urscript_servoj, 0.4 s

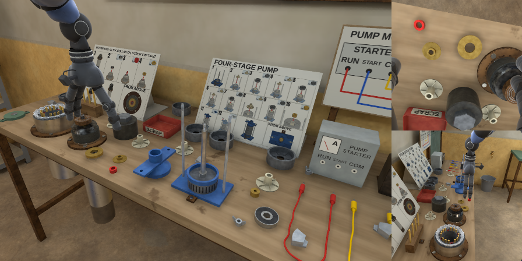R joints 127 17 -110 109 -71 30 69, 665 34 148, 0 -1 -100, -37 93 0, 152, tips 0 -87 178, 15 89 178, -15 89 178. Torso joints 479. Camera 407 -684 486, 62 63 -48, 72 -69 2
servoj([2.2107, 0.2954, -1.9209, 1.9038, -1.2352, 0.5272, 1.2077])
rq_move(0)
set_thumb([0.000, -0.087, 0.178])
set_index([0.015, 0.089, 0.178])
set_middle([-0.015, 0.089, 0.178])
set_torso([0.479])

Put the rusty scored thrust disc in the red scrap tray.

servoj([2.2053, 0.2748, -1.9142, 1.8880, -1.2362, 0.5288, 1.2147])
rq_move(19)
set_thumb([0.000, -0.080, 0.177])
set_index([0.015, 0.078, 0.178])
set_middle([-0.015, 0.078, 0.178])
